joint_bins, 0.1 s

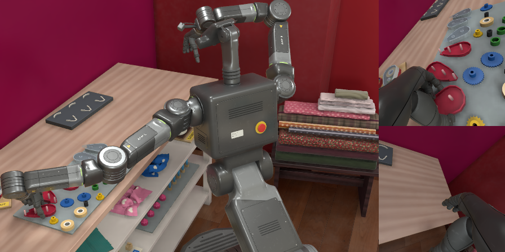R joints 147 24 -97 107 -82 84 -98, 434 -22 1099, 0 0 -100, 100 0 0, 96, tips 15 -12 123, 21 106 124, 4 106 125, -13 107 122, -28 104 102. L joints 114 119 -86 37 110 -106 -84, 26 748 844, -4 -20 -98, -98 20 0, 34, tips 15 -11 125, 15 -77 126, 6 -44 74, -10 -40 66, -21 -39 59. Torso joints 182. Base. Camera -1387 873 1941, 78 -37 -51, -44 -90 -1

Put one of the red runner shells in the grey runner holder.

128 128 128 128 128 128 128 255 128 128 128 128 128 128 128 128 128 128 128 128 128 128 128 126 128 130 129 128 127 129 49 128 127 128 128 128 128 128 128 128 128 128 128 128 128 128 128 128 128 128
